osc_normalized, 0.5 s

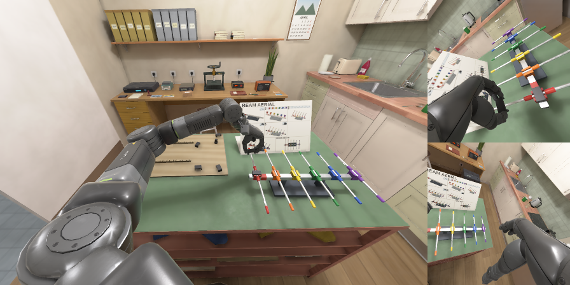R 445 -129 519, 0 0 -100, 100 0 0, 96, tips 15 -12 123, 21 106 124, 4 106 125, -13 107 122, -28 104 102. L 550 225 145, 0 0 -100, -77 64 0, 30, tips 14 -24 124, 23 -69 125, 7 -70 125, -10 -43 56, -22 -42 51. Base. Head 38 36. Camera 75 55 556, 62 50 -61, 62 -79 -2

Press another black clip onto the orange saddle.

[0.000, -0.005, 0.000, 0.000, 0.000, 0.000, -1.00, 0.000, 0.000, 0.000, 0.000, 0.000, 0.000, 0.000, 0.000, 0.000, 0.000, 0.000, 0.000, 0.000, 0.000, 0.000, -0.058, -0.615, -0.049, 0.004, 0.008, -0.294, 0.68, 0.000, 0.000, 0.000, 0.000, 0.000, 0.000, 0.000, 0.000, 0.000, 0.000, 0.000, 0.000, 0.000, 0.000, 0.000, 0.000, 0.000, 0.000, 0.000, 0.000]
